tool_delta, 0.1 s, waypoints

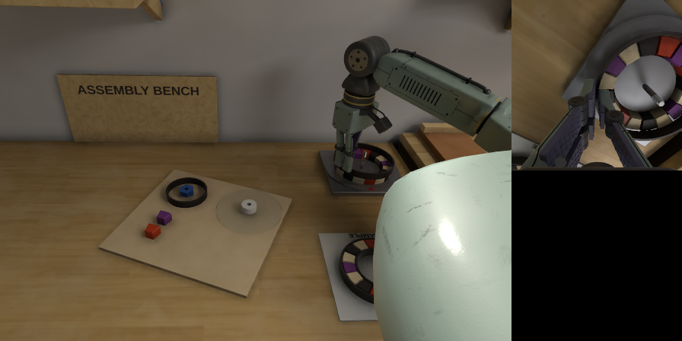R 224 479 742, 0 100 0, 80 0 60, 3. Base. Camera 543, 2 57 82, 100 -3 0

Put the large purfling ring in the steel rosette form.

R503502507500499500498 B500500500
